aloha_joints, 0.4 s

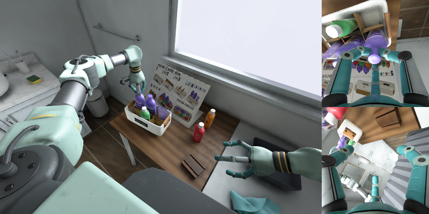R joints 61 51 -80 114 -89 53 23, 407 -67 215, -6 78 -62, -99 -12 -5, 105, tips 0 -60 147, 52 30 147, -52 30 146. L joints 82 49 -90 54 120 -98 -42, 579 482 195, -1 0 -100, -24 97 0, 21, tips 0 17 145, 17 -10 146, -16 -9 146. Torso joints 487. Base. Head 30 46. Camera 97 42 724, 60 35 -72, 50 -86 0
[1.431, 0.858, -1.576, 0.938, 2.089, -1.717, -0.727, 0.14, 0.000, 0.017, 0.145, 0.017, -0.010, 0.146, -0.016, -0.009, 0.146, 1.067, 0.894, -1.392, 1.993, -1.557, 0.921, 0.405, 0.74, 0.000, -0.060, 0.147, 0.052, 0.030, 0.147, -0.052, 0.030, 0.146, 0.487, 0.000, 0.000, 0.000, 0.526, 0.799]

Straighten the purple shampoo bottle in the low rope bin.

[1.430, 0.858, -1.576, 0.937, 2.089, -1.717, -0.727, 0.19, 0.000, 0.020, 0.146, 0.020, -0.012, 0.146, -0.019, -0.011, 0.146, 1.067, 0.894, -1.392, 1.992, -1.557, 0.921, 0.405, 0.74, 0.000, -0.061, 0.147, 0.052, 0.031, 0.146, -0.052, 0.031, 0.146, 0.487, 0.000, 0.000, 0.000, 0.525, 0.799]
